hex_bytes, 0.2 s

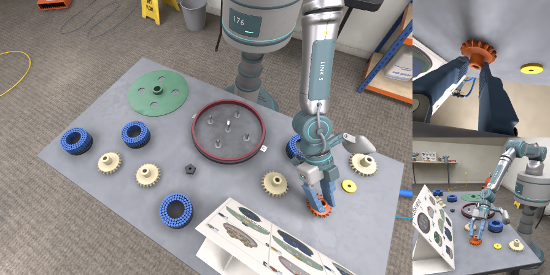R 324 656 161, 32 74 -59, 88 1 48, 26. Base. Camera 694, -4 86 51, 100 5 0

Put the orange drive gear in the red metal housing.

7A47FF798800800800FFF800800800
